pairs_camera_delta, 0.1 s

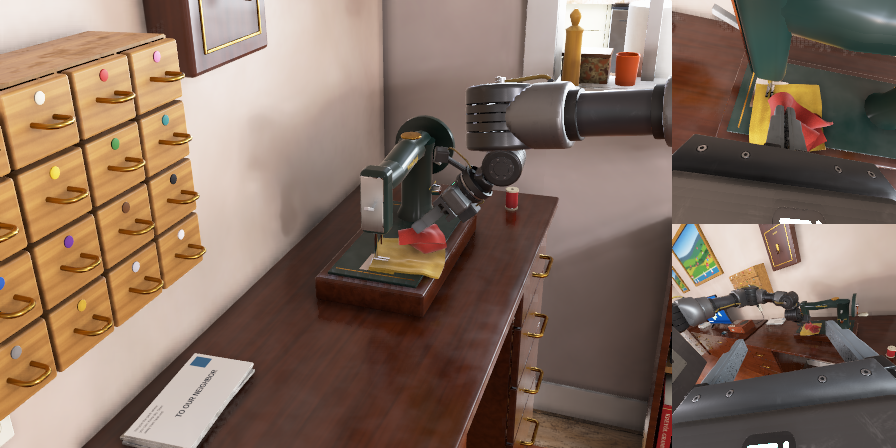R 762 -304 1349, -98 17 -11, -16 -33 93, 110. L 163 2 1467, -66 55 51, 40 -32 86, 3. Camera 743, -4 -91 -41

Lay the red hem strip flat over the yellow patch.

R: position x=+0 y=+0 z=+0 | L: position x=-2 y=+9 z=-2 rotation rx=-8.7 ry=-1.2 rz=+3.6 grip=-3
